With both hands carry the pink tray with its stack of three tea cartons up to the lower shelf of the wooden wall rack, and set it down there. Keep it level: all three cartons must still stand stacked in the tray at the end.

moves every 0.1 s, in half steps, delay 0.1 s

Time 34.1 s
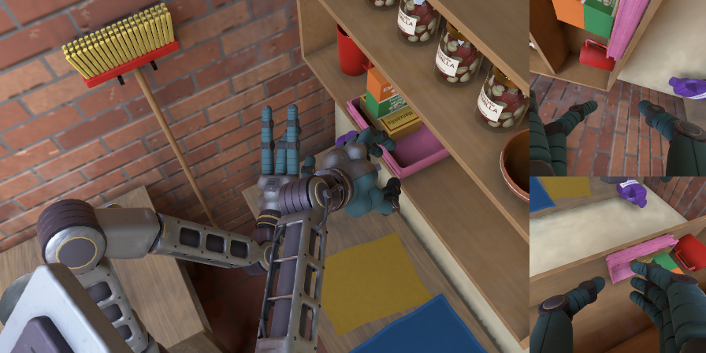C559 R544762400551566555461461583055t500458732i537540734m500541735r463540734e480708243 L496794440531512594526594480089t500560732i537336707m500443735r463336706e391705342

hold
hold
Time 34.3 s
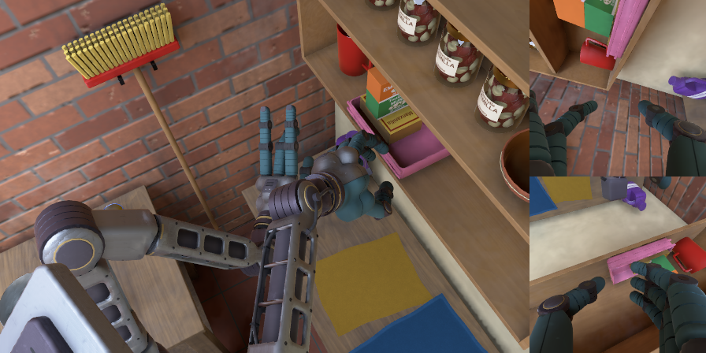C559 R541762399551566555461461583055t500458732i537540734m500541735r463540734e478707241 L495794439531512594526594480089t500560732i537336707m500443735r463336706e390705341

R501500498
hold
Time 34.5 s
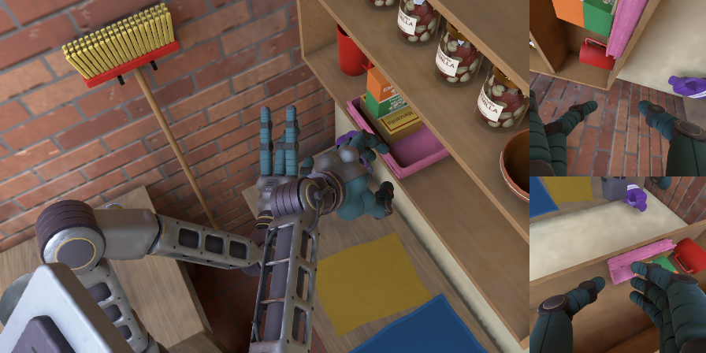C559 R541763399551567554461461584055t500458732i537540734m500541735r463540734e479707241 L495794440531512594526594479089t500560732i537336707m500443735r463336706e390705341

hold
hold
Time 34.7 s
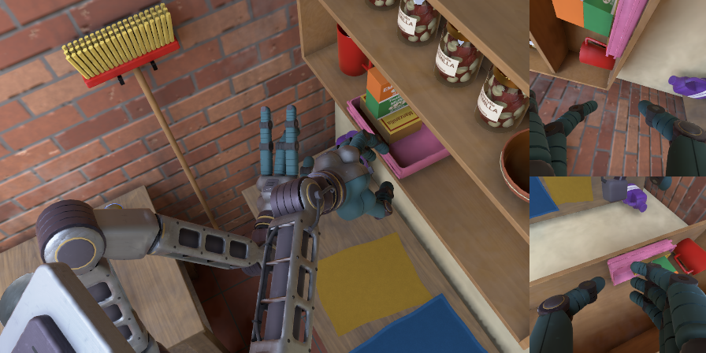C559 R541763399551567554461461584055t500458732i537540734m500541735r463540734e479707242 L495794440531512594526594480089t500560732i537336707m500443735r463336706e390705341

L499494495
hold
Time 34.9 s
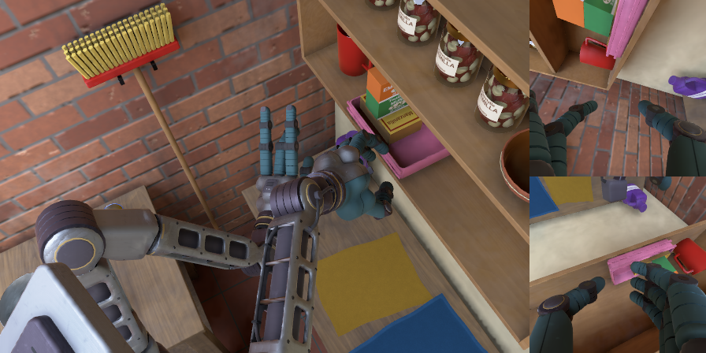C559 R541762399550567554461461584055t500458732i537540734m500541735r463540734e479707242 L495794439531512594526594480089t500560732i537336707m500443735r463336706e390705341

R499496495
hold
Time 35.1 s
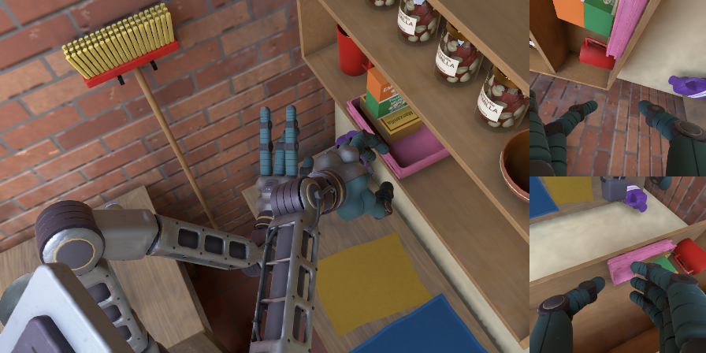C559 R541763399550567554461461584055t500458732i537540734m500541735r463540734e479707242 L495794439531512594526594480089t500560732i537336707m500443735r463336706e390705341

R498494496
hold
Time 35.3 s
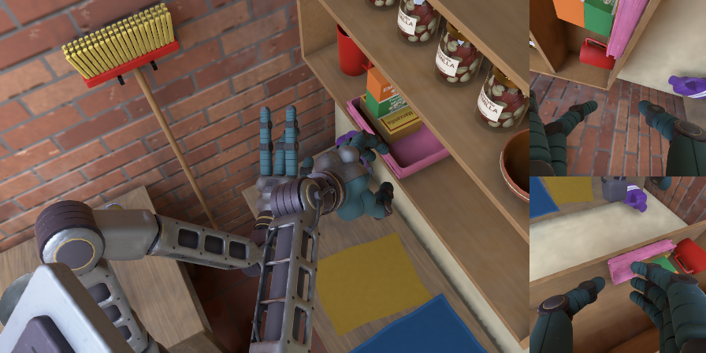C559 R541762399550567554461461584055t500458732i537540734m500541735r463540734e479707241 L495794439531512594526594480089t500560732i537336707m500443735r463336706e390705341

hold
hold
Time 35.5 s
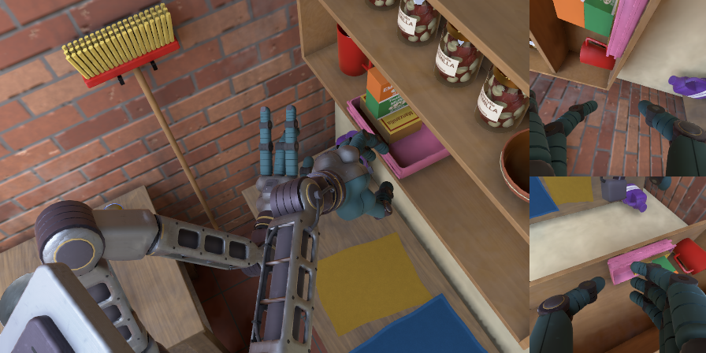C559 R541762399550567554461461584055t500458732i537540734m500541735r463540734e479707242 L495794439531512594526594480089t500560732i537336707m500443735r463336706e390705341

hold
hold
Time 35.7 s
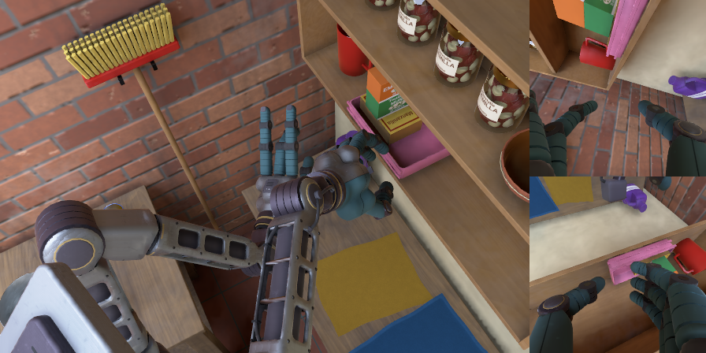C559 R541762399550567554461461584055t500458732i537540734m500541735r463540734e479707242 L495794439531512594526594480089t500560732i537336707m500443735r463336706e390705341

hold
hold
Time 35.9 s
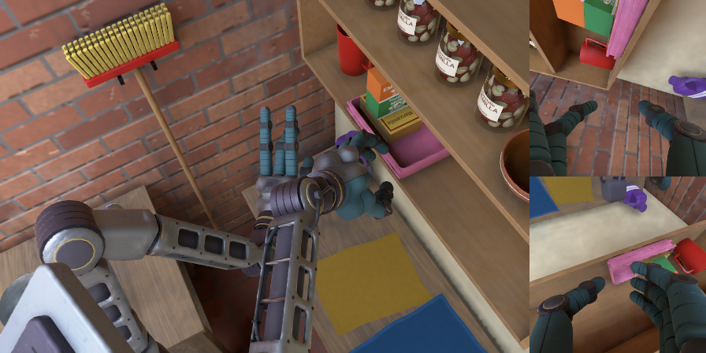C559 R541762399550567554461461584055t500458732i537540734m500541735r463540734e479707242 L495794439531512594526594480089t500560732i537336707m500443735r463336706e390705341

hold
hold
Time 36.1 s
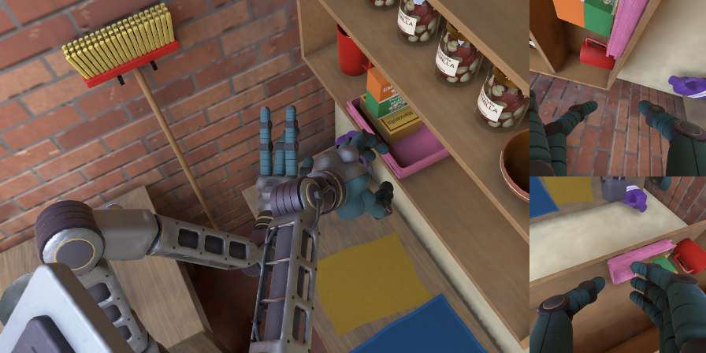C559 R541762399550567554461461584055t500458732i537540734m500541735r463540734e479707242 L495794439531512594526594480089t500560732i537336707m500443735r463336706e390705341

done
